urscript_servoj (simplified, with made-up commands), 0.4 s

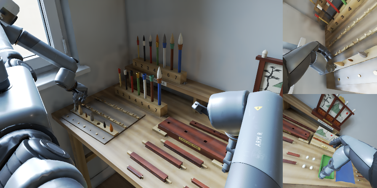R joints 40 93 -31 112 -103 63 -144, 538 -279 262, 0 0 -100, 100 0 0, 96, tips 17 -13 122, 29 106 123, 6 107 125, -18 107 121. L joints 41 126 -80 128 -138 47 -99, 319 531 96, -18 26 -95, -81 -58 -1, 22, tips 16 -28 123, 25 -66 125, 6 -66 124, -13 -40 67. Torso joints 650. Base. Camera 113 -542 711, 41 77 -49, 87 -49 -5
right: servoj([0.6949, 1.6165, -0.5435, 1.9542, -1.7962, 1.1011, -2.5089])
right: rq_move(0)
right: set_thumb([0.017, -0.013, 0.122])
right: set_index([0.029, 0.106, 0.123])
right: set_middle([0.006, 0.107, 0.125])
right: set_ring([-0.018, 0.107, 0.121])
left: servoj([0.7207, 2.1916, -1.3906, 2.2283, -2.4124, 0.8214, -1.7244])
left: rq_move(197)
left: set_thumb([0.016, -0.028, 0.123])
left: set_index([0.025, -0.066, 0.125])
left: set_middle([0.006, -0.066, 0.124])
left: set_ring([-0.013, -0.040, 0.067])
set_torso([0.650])
set_base([0.000, 0.000, 0.0000])

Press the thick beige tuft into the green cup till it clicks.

right: servoj([0.6938, 1.6182, -0.5430, 1.9549, -1.7951, 1.0998, -2.5091])
left: servoj([0.6862, 2.0971, -1.4210, 2.1898, -2.5216, 0.8361, -1.6267])
left: rq_move(196)
left: set_thumb([0.016, -0.027, 0.123])
set_base([0.000, 0.000, 0.0002])
